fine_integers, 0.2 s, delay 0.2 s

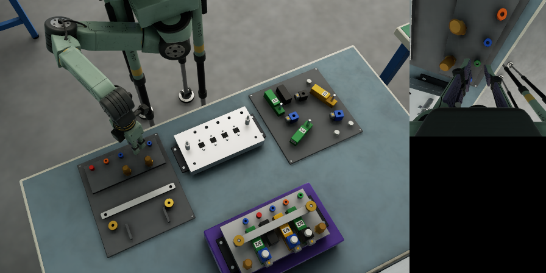R 505 -260 56, 0 0 -100, -91 -42 0, 28. Base. Camera 1079 -246 1149, -41 17 -90, 41 91 -2
50455,-25966,5575,26437,-16878,-21,2816,0,0,0

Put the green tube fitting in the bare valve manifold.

50530,-25867,4468,26509,-16924,-9,2818,-7,3,2
